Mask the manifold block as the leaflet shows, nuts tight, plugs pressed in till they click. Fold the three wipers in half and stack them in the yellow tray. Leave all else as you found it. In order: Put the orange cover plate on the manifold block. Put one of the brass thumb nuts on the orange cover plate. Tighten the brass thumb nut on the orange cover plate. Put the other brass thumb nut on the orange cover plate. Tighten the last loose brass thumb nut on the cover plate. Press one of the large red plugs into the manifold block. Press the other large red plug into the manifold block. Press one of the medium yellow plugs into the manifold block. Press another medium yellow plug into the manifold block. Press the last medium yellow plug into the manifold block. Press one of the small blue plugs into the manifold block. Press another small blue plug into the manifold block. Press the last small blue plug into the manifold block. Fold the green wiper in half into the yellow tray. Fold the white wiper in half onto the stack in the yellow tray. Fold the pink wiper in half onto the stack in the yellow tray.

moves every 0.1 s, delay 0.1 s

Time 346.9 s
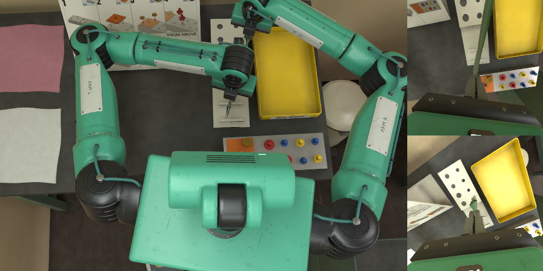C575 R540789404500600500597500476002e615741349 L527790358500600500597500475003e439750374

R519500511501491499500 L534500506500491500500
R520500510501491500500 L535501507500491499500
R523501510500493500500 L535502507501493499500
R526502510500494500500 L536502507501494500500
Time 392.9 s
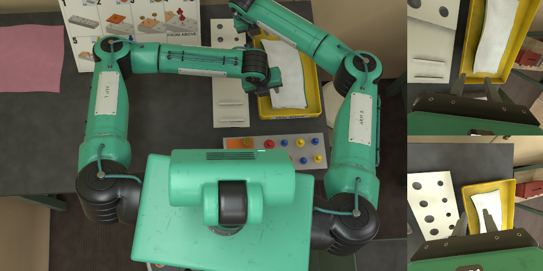C575 R550814419531595501595469508050e601750354 L553815371531595501595469507050e444759371

R513477500500509506500 L497478501500509506500
R522483502500511505500 L503485503501511505500
R530489504501513504500 L508491505502513504500e516486505
R535493504502514504500 L512495506502514504500
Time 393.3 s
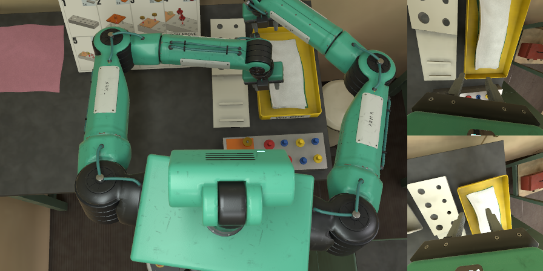C575 R557806420523597499597477493050e610747352 L552807372523597499597477493050e448752374

R537495504502514504500 L515496508502513504500
R538495503502514503500 L515496509502513503500
R538494503502513503500 L515496509502514503500
R537494502502513503500 L515496510502514503500
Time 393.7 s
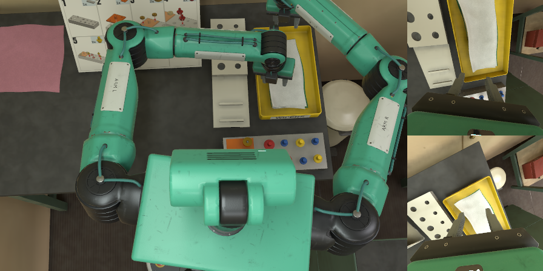C575 R574804422517599497594483472050e621746347 L559806376517598497594483472050e458748375

R536495502502514503500 L515495511502513503500
R536496501502514503500 L515495512502513504500
R536496501501513503500e515504489 L516495512502514504500
R536495500501513504500 L516495512502514503500
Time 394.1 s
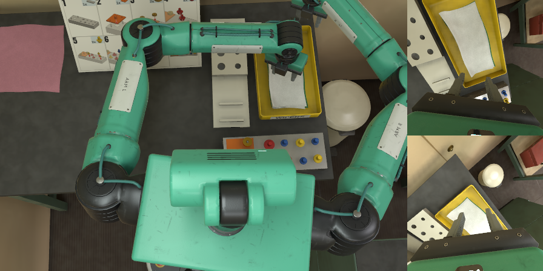C575 R590802423511599497587489452050e630747342 L566804381511599496587489452050e470745374

R536496500502514503500 L516495513502513503500
R535495500502514503500 L516494514502513503500
R533495499502513503500 L516494514503514503500
R533496499502513503500 L516494514503513503500
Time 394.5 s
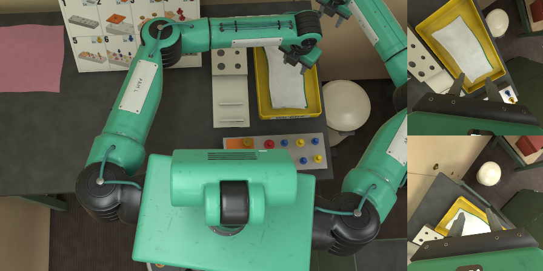C575 R607800423505600498576495435050e638746336 L574802388505600497576494435050e481741372

R530497498502512503500 L515495513502512503500
R524497498502510503500 L513495511502510502500
R517497498501508502500 L509496508501507501500
R510498498500505500500 L505497505501505501500
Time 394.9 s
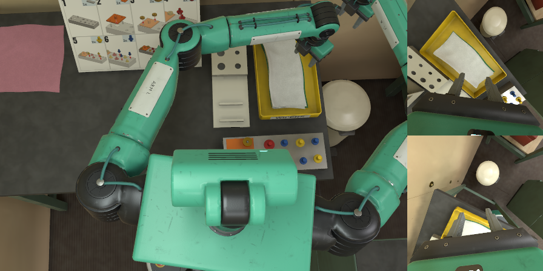C575 R619799423500600500564500423050e643746332 L581800393501600499564499423050e491739368

R503498499500502500500
hold
R499498499
hold
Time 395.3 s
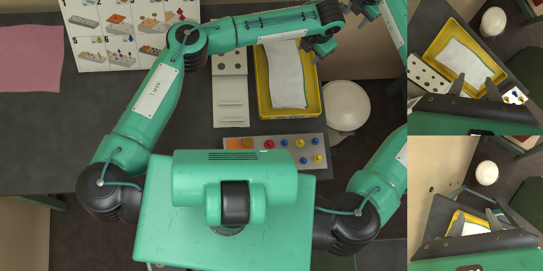C575 R621799423500600500561500421050e643746332 L582800394500600500561500421050e493738368

hold
hold
R498499499
L498498499
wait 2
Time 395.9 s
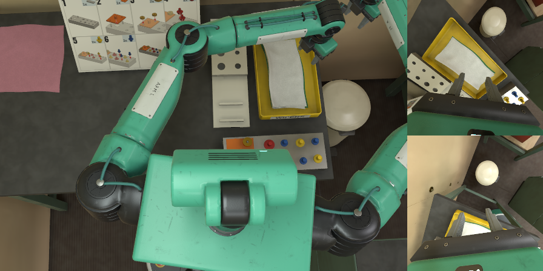C575 R621799423500600500561500421050e643746332 L582800394500600500561500421050e492738368

hold
B497501503
B489505513
R497497498 B477510526
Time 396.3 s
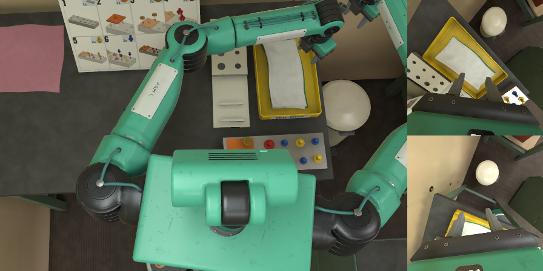C575 R618800423499600500563500422050e640746332 L579801394499600500563500422050e489738366

B466515539
L494496496 B456519550
B448521558
B444522563
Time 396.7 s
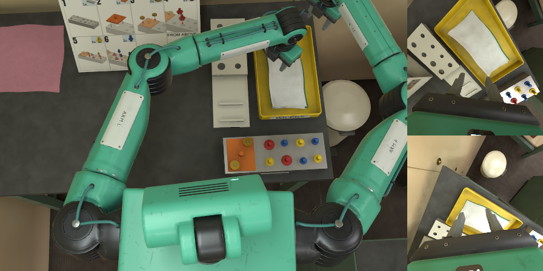C575 R581799419500600500573500432050e618746332 L546800385500600500573500432050e462738344

B443523565
B444523563
B448521559
B455518552
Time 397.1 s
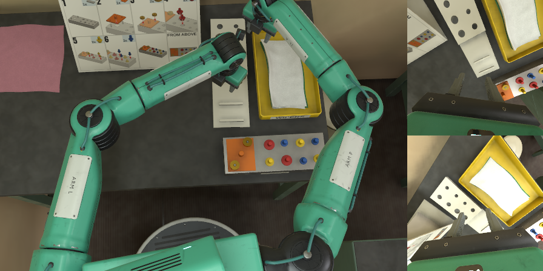C575 R536799405500600500585500447050e588746328 L509800365500600500585500447050e435738310

B464515541
B475511529
B488506515
B499504509
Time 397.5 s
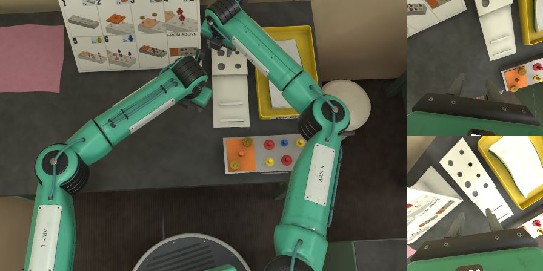C575 R515798396500600500589500455050e574746324 L492800353500600500589500455050e424739292

B507508515
B513516529
B518524543
B522530555
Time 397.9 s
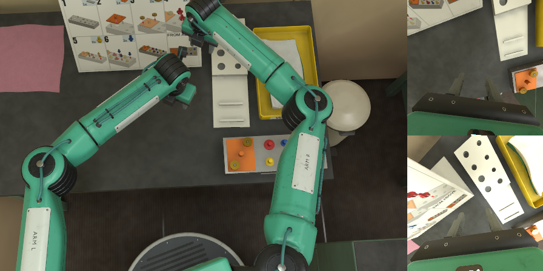C575 R491799401499600500593501463050e555746334 L472800357499600500593501463050e407738288

B526535564
R501499498 B528538569
B528539570
B526537568
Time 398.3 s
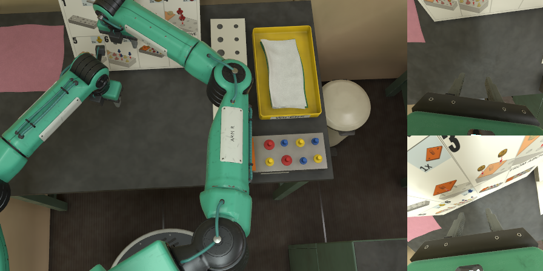C575 R429800402500600499599500483050e507746349 L419800355500600500598500483050e371738275

B524534562
B521529553
B517523541
B511515528
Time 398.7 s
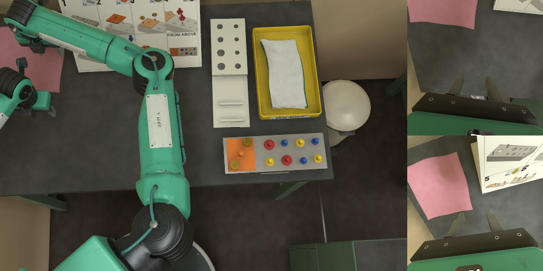C575 R381799393500600500600500499050e467746354 L378800345500600500600500499050e344738259

B505506513
hold
hold
hold
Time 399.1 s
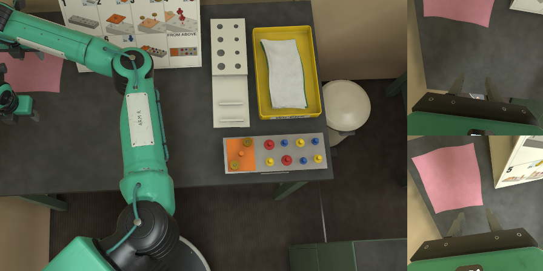C575 R376799392500600500600500501050e461746355 L375800343500600500600500501050e341738256

hold
hold
hold
hold
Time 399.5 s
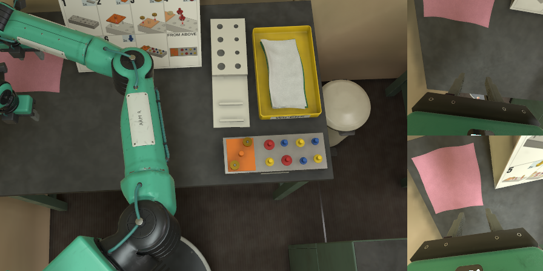C575 R374799391500600500600500501050e461746354 L373800343500600500600500501050e341738256

hold
hold
hold
B505496501
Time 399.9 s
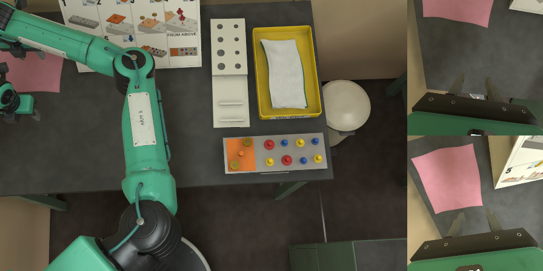C575 R375799392500600500600500501050e461746354 L374800343500600500600500501050e341738256

B514489502
B525482503
B534475504
B540470505
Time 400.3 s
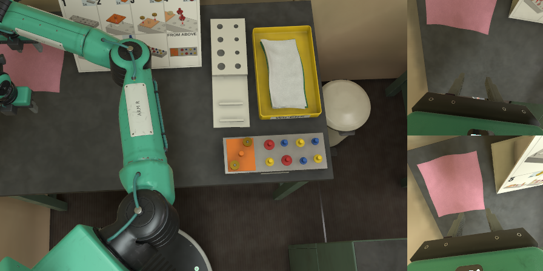C575 R372799403500600500600500502050e457746367 L371800354500600500600500502050e339739268

B543467506
B544467506
B542468506
B538472505
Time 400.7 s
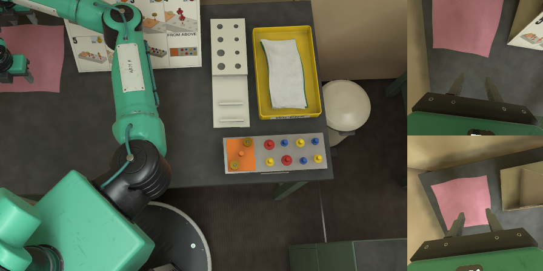C575 R365799426500600500600500504050e451746391 L365800377500600500600500504050e334738289

B531478504
B521485502
B510492501
hold
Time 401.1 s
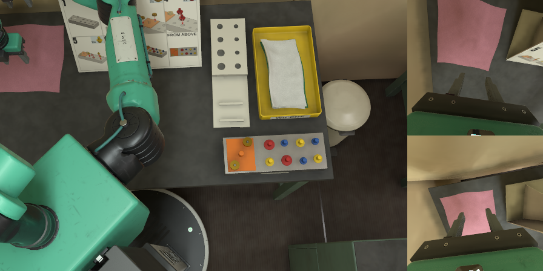C575 R360800437500600499600500505050e448746403 L361801389500600499600500505050e331738300

hold
hold
hold
hold
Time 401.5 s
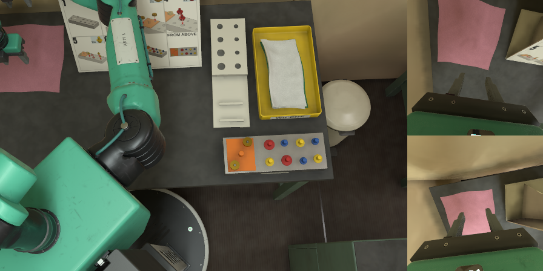C575 R361799436500600500600500505050e448746402 L361800388500600500600500504050e332738300

hold
hold
hold
hold
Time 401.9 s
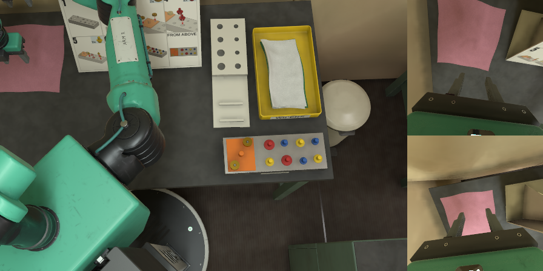C575 R361799437500600500600500505050e448746402 L361800388500600500600500504050e332738300

R499502499 L499502498
R498507499 L498506498
R496512498 L495512498
R495516497 L494517498
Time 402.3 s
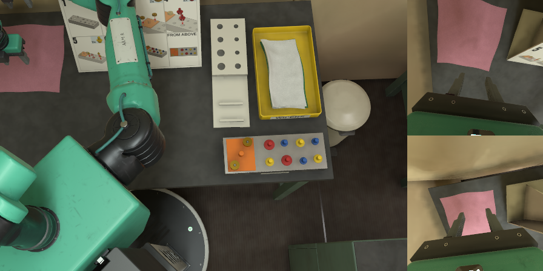C575 R360802437500600500600500505050e447747402 L360803388500600500600500505050e332740300

R494521497500501500500 L493521497
R493525498 L491524497500501500500
R492526498 L491526497
R492526498501501500500 L491525497
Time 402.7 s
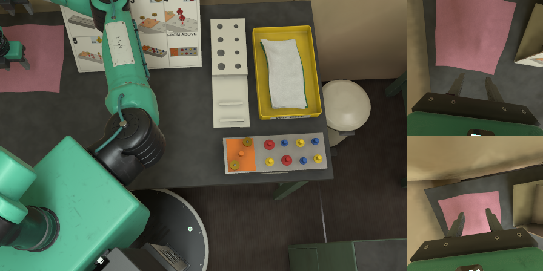C575 R357814436500600499600500504050e442752400 L357814388500600499600500504050e332746299

R492525497 L491525497
R492525497 L491525497501501500500e504510499
R492525498 L491525497
R492525498 L491524497
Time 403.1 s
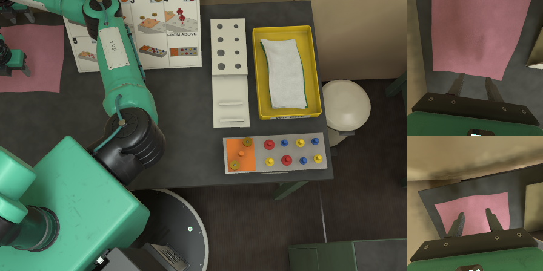C575 R353825436500600500600500503050e436756396 L352826387500600500600500503050e333751298

R494523497500501500500 L493522497
R495519497 L494518497
R496512499 L495513498
R497507498 L497508498
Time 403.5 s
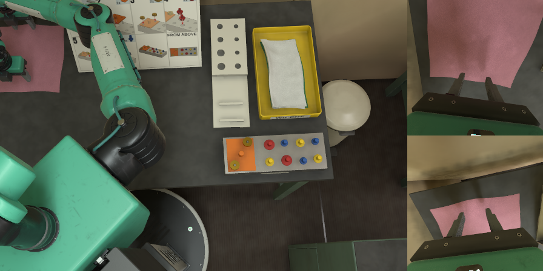C575 R350834436500600499600500502050e431760393 L349835387500600500600500503050e335756297

hold
R500500498 L500500498
L500499498
hold
R501499498 L500499498
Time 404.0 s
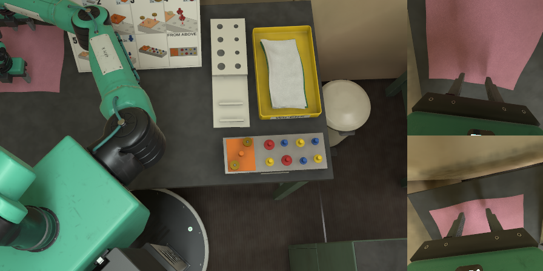C575 R350836436500600500600500502050e430760393 L349836386500600500600500503050e335756297

R501504498 L500504498
R501509498 L500509498
R500511498 L501511498
R500510499 L501510498
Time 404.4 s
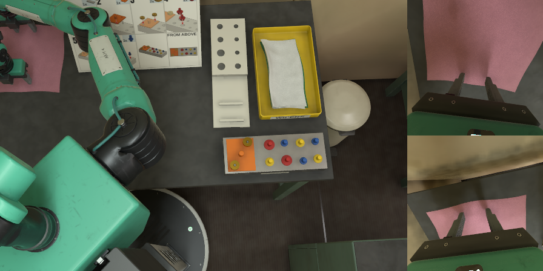C575 R350839436500600499600500502050e429762391 L349839386500600500600500503050e337758297

R501506499 L500506499
R501502498 L500502499
R501503498 L500502498
R501502498 L500502498
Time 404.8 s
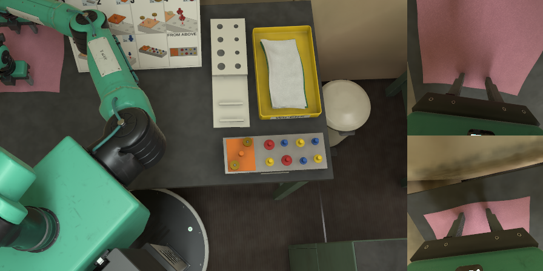C575 R350841436500600500600500502050e428762391 L349842386500600500600500503050e338760298

L500502499
L500502499
L500503499
hold
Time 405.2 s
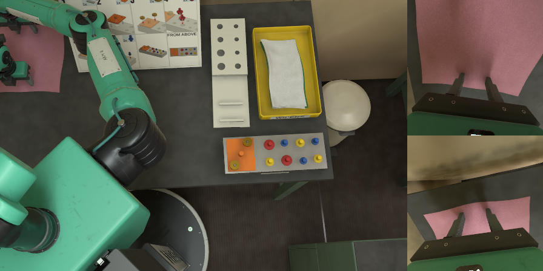C575 R350841436500600500600500502050e428762391 L349842386500600500600500503049e339760298

L500502499
R501503498
R501503498500500500500
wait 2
R501503498500500500490 L500501499501500500490
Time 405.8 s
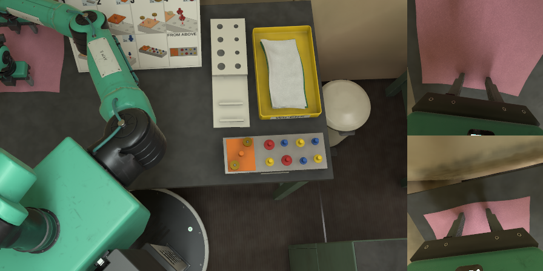C575 R350841436500600500600500502050e428762391 L349842386500600500600500503050e339760298

R501502498500500500490 L500502499501500500490
R500502498500500500490 L500502499500500500490
R500502498500500500490 L500501499500500499490
R500502498500500500490 L500502498500500499490
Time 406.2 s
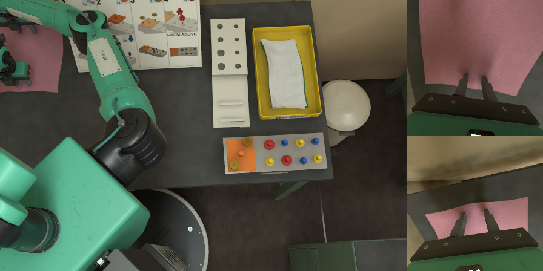C575 R350841436500600500600500502032e428762391 L349842386500600500600500503031e339760298

R501502498500500500490 L500502498500500500490
R501502498500500500490 L500502498501500500490
R501502498500500500490 L501501498501500500490
R501502498500500500491 L501502498500500500492
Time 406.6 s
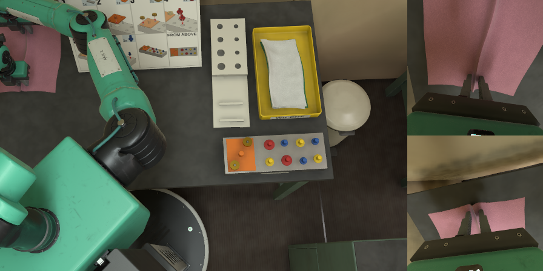C575 R350841436500600500600500502014e429762391 L349842386500600500600500503013e338760298

R501502498500500500493 L501502498500500500494
hold
hold
L500502498
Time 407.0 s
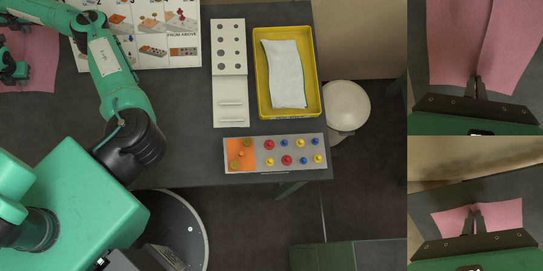C575 R350841436500600500600500502006e429762391 L349842386500600500600500503004e338760298

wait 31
L500503498
hold
R500503498500500500495 L500502498
hold
R500502498 L500502498500500500495
hold
